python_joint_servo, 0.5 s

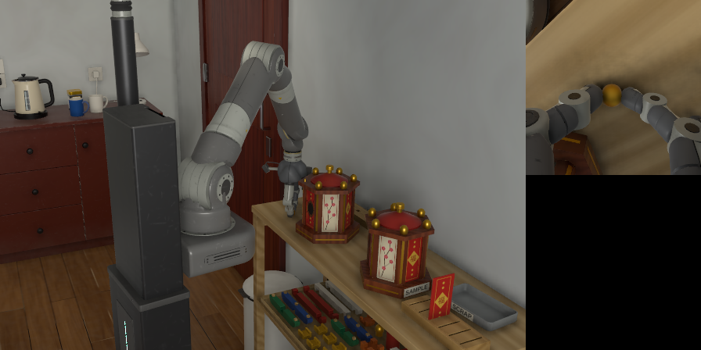R joints -29 44 8 93 -22 50 -15, 548 337 26, 0 0 -100, 74 67 0, 16, tips 0 -22 176, 30 94 176, 0 17 178, -30 94 176. Torso joints 746. Base. Camera -559 -1283 826, 49 81 -33, 85 -52 0
arm.servo_j([-0.501, 0.770, 0.141, 1.628, -0.376, 0.879, -0.262])
arm.gripper.move(0.016)
arm.move_thumb(0.000, -0.022, 0.176)
arm.move_index(0.030, 0.094, 0.176)
arm.move_middle(0.000, 0.017, 0.178)
arm.move_ring(-0.030, 0.094, 0.176)
torso.move(0.746)
base.move(0.000, 0.000, 0.000)

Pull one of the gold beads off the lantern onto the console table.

arm.servo_j([-0.500, 0.768, 0.142, 1.629, -0.376, 0.880, -0.263])
arm.gripper.move(0.029)
arm.move_thumb(0.000, -0.030, 0.176)
arm.move_index(0.030, 0.099, 0.174)
arm.move_middle(0.000, 0.026, 0.178)
arm.move_ring(-0.030, 0.099, 0.174)
base.move(0.000, 0.000, -0.001)
